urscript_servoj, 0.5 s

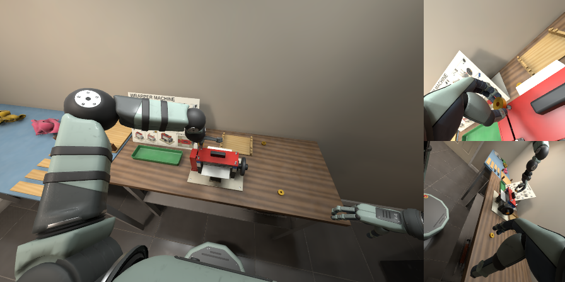R joints 117 105 82 117 84 -30 -136, 299 -393 188, 0 0 -100, 42 91 0, 79, tips 13 -7 104, 20 85 106, 5 85 105, -9 34 55. L joints 117 23 59 105 68 17 3, 543 140 178, -1 1 -100, -97 -26 1, 19, tips 13 -22 104, 20 -54 105, 4 -55 105, -8 -36 47. Torso joints 814. Base. Camera 131 11 685, 65 12 -75, 18 -98 0
servoj([2.0386, 1.8396, 1.4235, 2.0386, 1.4695, -0.5295, -2.3764]) # right
rq_move(4) # right
set_thumb([0.013, -0.007, 0.104]) # right
set_index([0.020, 0.085, 0.106]) # right
set_middle([0.005, 0.085, 0.105]) # right
set_ring([-0.009, 0.034, 0.055]) # right
servoj([2.0459, 0.4063, 1.0368, 1.8250, 1.1856, 0.2979, 0.0606]) # left
rq_move(194) # left
set_thumb([0.013, -0.022, 0.104]) # left
set_index([0.020, -0.054, 0.105]) # left
set_middle([0.004, -0.055, 0.105]) # left
set_ring([-0.008, -0.036, 0.047]) # left
set_torso([0.814])
set_base([0.000, 0.000, 0.0000])

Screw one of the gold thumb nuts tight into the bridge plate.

servoj([2.0380, 1.8398, 1.4229, 2.0370, 1.4693, -0.5298, -2.3786]) # right
set_index([0.020, 0.084, 0.105]) # right
servoj([2.0419, 0.4051, 1.0367, 1.8240, 1.1815, 0.3016, 0.0599]) # left
rq_move(241) # left
set_thumb([0.014, -0.041, 0.098]) # left
set_index([0.018, -0.046, 0.103]) # left
set_middle([0.005, -0.046, 0.102]) # left
set_base([0.000, 0.000, 0.0001])
